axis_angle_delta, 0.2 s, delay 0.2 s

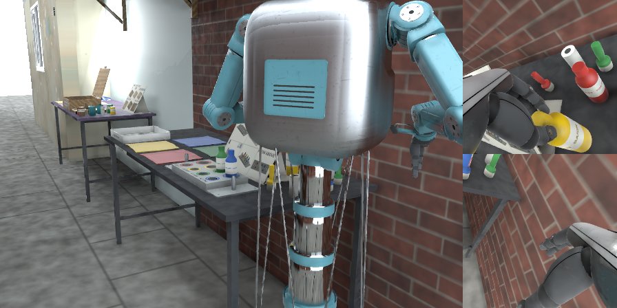R 250 -241 178, 0 0 -100, 98 18 0, 96, tips 15 -12 123, 21 106 124, 4 106 125. L 363 248 191, 0 0 -100, -97 -25 0, 19, tips 15 -29 124, 21 -62 125, 4 -65 125. Base. Camera -1187 -489 532, 81 54 -22, 56 -83 0

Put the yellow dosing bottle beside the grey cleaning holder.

right position: 0.0 0.0 0.0
left position: -0.1 1.1 6.5; rotation: 0.33 0.94 0.12 0.2; gripper: 0.4; thumb: 0.1 -1.9 -0.6; index: -0.1 1.1 -0.4; middle: 0.1 0.8 -0.3
base: 0.0 0.0 0.0
